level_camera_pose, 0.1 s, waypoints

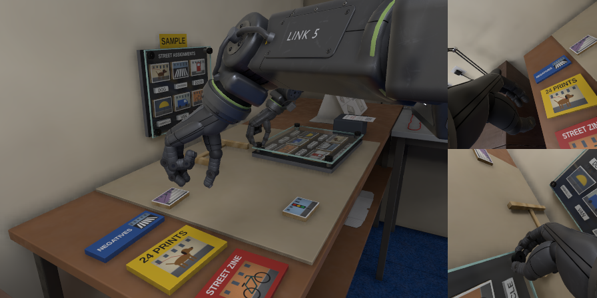R 111 336 1038, 2 100 -1, -100 2 -5, 14, tips 13 28 104, 20 54 105, 5 55 105, -8 34 49, -18 33 44. L -46 193 435, 0 100 0, 95 0 -30, 25, tips 12 -20 104, 20 -58 106, 5 -59 105, -8 -34 55, -18 -33 50. Base. Camera 394, -1 32 95, 100 2 0
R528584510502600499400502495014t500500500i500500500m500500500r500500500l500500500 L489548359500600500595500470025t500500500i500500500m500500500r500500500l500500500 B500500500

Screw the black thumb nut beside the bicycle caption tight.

R528584510501600500412501547000t502515495i499492498m500490496r500501499l500501499 L489548359500600501595501470025t500501500m500500501
